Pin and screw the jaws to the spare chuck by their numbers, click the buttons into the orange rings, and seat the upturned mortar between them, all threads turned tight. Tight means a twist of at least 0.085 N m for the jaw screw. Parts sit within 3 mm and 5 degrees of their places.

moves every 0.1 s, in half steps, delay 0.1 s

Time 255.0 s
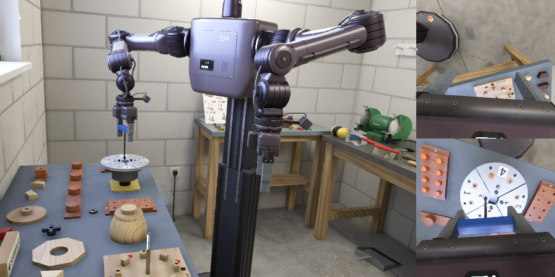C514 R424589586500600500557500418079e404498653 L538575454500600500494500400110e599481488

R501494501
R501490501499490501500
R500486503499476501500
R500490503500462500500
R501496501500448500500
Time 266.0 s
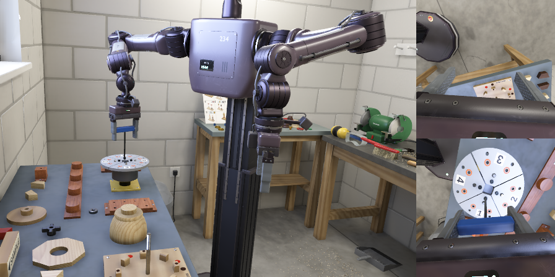C514 R424589586500600501420500440079e404499653 L538575454500600500494500400110e599481488

R501500501500606500500
R501500501501606501500
R501500501501608501500
R500500503499608501500
R500500503499608501500
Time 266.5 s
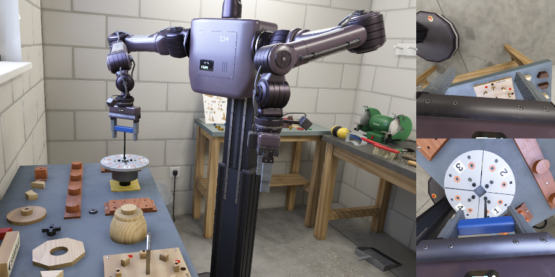C514 R424589586501600501407500537079e404500652 L537575454500600500494500400110e599481488

R500500503500608500500
R501500501500608500500
R501500501500606500500
R501500501500606500500
R501500501500608500500
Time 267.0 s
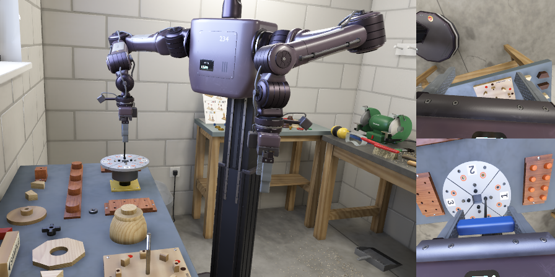C514 R424589586501600500484500599079e404499653 L537575454500600499494500400110e599481488

R501500501500608500500
R501500501500608500500
R500500503500608500500
R500500503500606500500
R500500503500608500500e496496496
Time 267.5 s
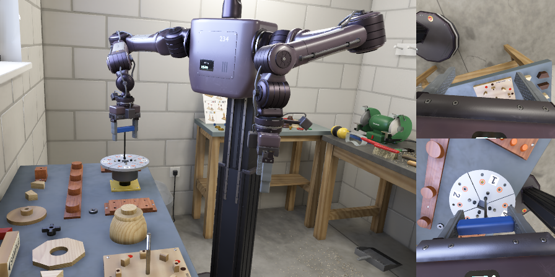C514 R424589586501600499576500565079e405499654 L538575454500600500494500400110e599481488

R500500503500608500500
R500500503500606500500
R500500503500608500500
R500500503500608500500
R500500503500606500500
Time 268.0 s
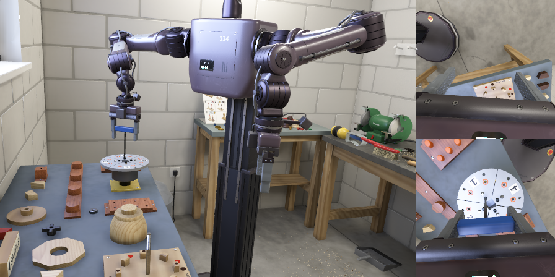C514 R424589586500600499595500468079e404499654 L538575454500600500494500400110e599481488

R500500503500604500500
R500500503500586500500
R500500503500560500500
R500498503500532500500
R500494503
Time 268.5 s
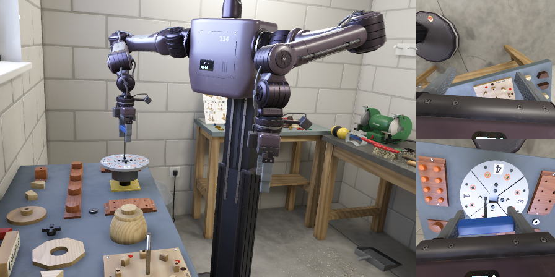C514 R424589586499600499546500411079e404499654 L538575454500600500494500400110e599481488

R501490501500490500500
R501486501500476500500
R501490501500462500500
R500496503500448500500
R501500501500426500500
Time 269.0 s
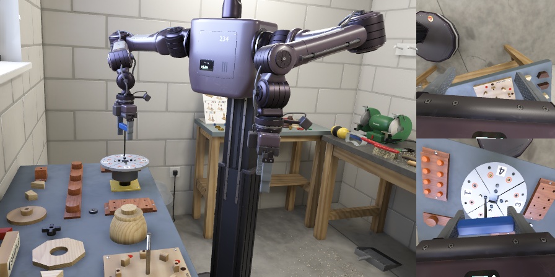C514 R424587586500600500568500426079e405499654 L538575454500600499494499400110e599481488

R501500501499406501500
R501500501499396501500
R500498503500396500500
R500498503500396500500
R501498501500394500500
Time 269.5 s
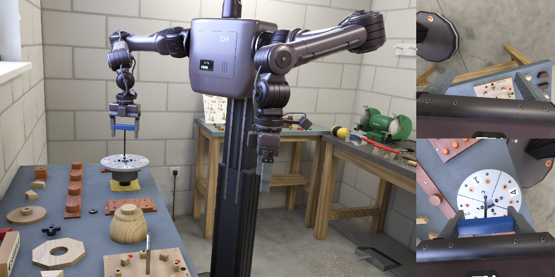C514 R424587586500600499600500503079e405499654 L537575454500600499494499400110e599481488

R501500501500394500500
R501500501500394500500
R502498504499396501500
R502498504499396501500e497496495
R500500503500394500500
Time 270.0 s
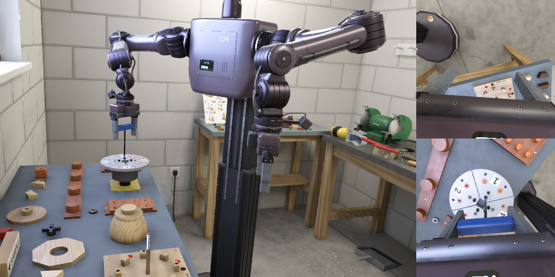C514 R424587586501600500542500591079e405498654 L537575454500600499494500400110e599481488

R500498500500394500500
R503500503500394500500
R501500501500396500500
R500498503500396500500
R500498503500394500500
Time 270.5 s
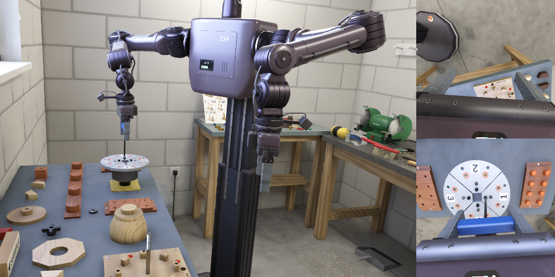C514 R424587586501600501455500589079e404499653 L537575454500600500494500400110e599481488

R501498501499394501500
R501500501499394501500
R500500503500396500500
R500498503500396500500
R501498501500394500500
